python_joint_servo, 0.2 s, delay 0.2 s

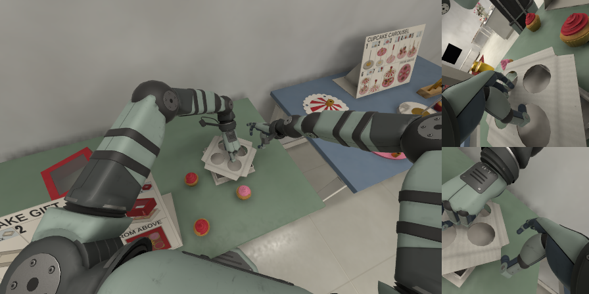R joints 111 14 37 86 6 -7 -38, 568 -12 92, -15 21 -97, 82 58 0, 80, tips 13 5 94, 12 73 96, 4 123 91, -14 117 87. L joints 104 3 23 62 -5 -71 -131, 500 78 58, 0 0 -100, 82 58 0, 26, tips 12 -13 91, 13 -66 92, 5 -38 52, -9 -36 47. Torso joints 784. Base. Head 14 55. Camera 126 17 656, 55 14 -82, 24 -97 0
right.servo_j([1.941, 0.241, 0.644, 1.499, 0.102, -0.125, -0.662])
right.gripper.move(0.080)
right.move_thumb(0.013, 0.005, 0.094)
right.move_index(0.012, 0.073, 0.096)
right.move_middle(0.004, 0.123, 0.091)
right.move_ring(-0.014, 0.117, 0.087)
left.servo_j([1.812, 0.054, 0.406, 1.074, -0.090, -1.247, -2.294])
left.gripper.move(0.026)
left.move_thumb(0.012, -0.013, 0.091)
left.move_index(0.013, -0.066, 0.092)
left.move_middle(0.005, -0.038, 0.052)
left.move_ring(-0.009, -0.036, 0.047)
torso.move(0.784)
base.move(0.000, 0.000, 0.000)
head.move(0.244, 0.958)

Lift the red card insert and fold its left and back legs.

right.servo_j([1.941, 0.241, 0.645, 1.498, 0.102, -0.126, -0.662])
right.move_thumb(0.013, 0.005, 0.095)
right.move_index(0.013, 0.074, 0.096)
right.move_middle(0.004, 0.122, 0.092)
left.servo_j([1.795, 0.052, 0.402, 1.053, -0.093, -1.252, -2.298])
left.gripper.move(0.011)
left.move_thumb(0.012, -0.020, 0.090)
left.move_index(0.014, -0.059, 0.090)
left.move_middle(0.005, -0.038, 0.053)
head.move(0.243, 0.955)
